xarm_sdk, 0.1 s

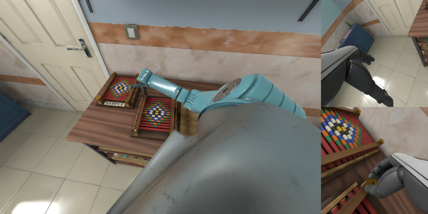R 535 -436 876, 0 0 -100, 75 -66 0, 18, tips 17 30 124, 24 60 125, 6 65 125. L 367 336 1105, 0 0 -100, -100 0 0, 96, tips 15 12 123, 21 -106 124, 4 -106 125. Base. Head -52 51. Camera 96 -59 1417, 39 -49 -78, -78 -62 0
right.set_servo_cartesian([534.8, -436.3, 875.9, -179.9, -0.3, 48.5])
right.set_gripper_position(157)
right.move_thumb(16.9, 29.7, 124.0)
right.move_index(24.0, 60.1, 124.5)
right.move_middle(6.2, 64.7, 125.1)
left.set_servo_cartesian([366.8, 336.3, 1104.8, 180.0, 0.0, -90.0])
left.set_gripper_position(850)
left.move_thumb(15.1, 12.0, 123.1)
left.move_index(21.2, -105.7, 124.2)
left.move_middle(4.1, -106.2, 125.3)
base.move(0.0, 0.0, 0.0)
head.move(-51.6, 51.3)

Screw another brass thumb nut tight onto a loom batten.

right.set_servo_cartesian([534.9, -436.1, 875.9, -179.9, -0.3, 43.0])
right.set_gripper_position(27)
right.move_thumb(22.2, 55.7, 114.0)
right.move_index(20.9, 49.1, 120.5)
right.move_middle(5.7, 48.7, 118.1)
left.set_servo_cartesian([366.6, 336.4, 1104.8, 180.0, 0.0, -90.0])
base.move(-0.1, 0.0, 0.0)
head.move(-51.5, 51.3)
